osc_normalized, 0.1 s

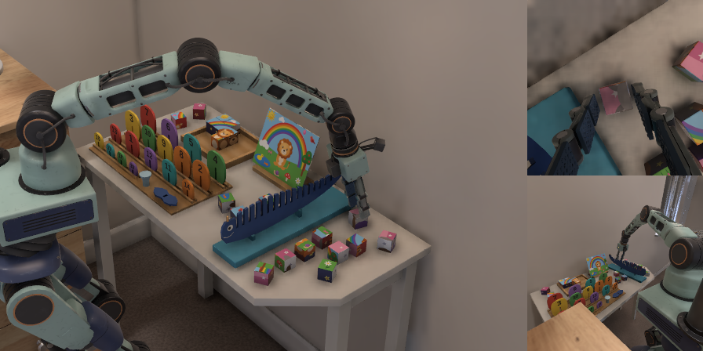R 723 -217 63, 27 0 -96, -5 -100 -1, 44. Base. Camera -292 -1671 1312, 38 74 -55, 89 -45 1

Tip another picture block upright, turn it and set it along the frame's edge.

[0.003, -0.002, -0.012, 0.000, 0.000, 0.000, 0.36, 0.000, 0.000, 0.000]
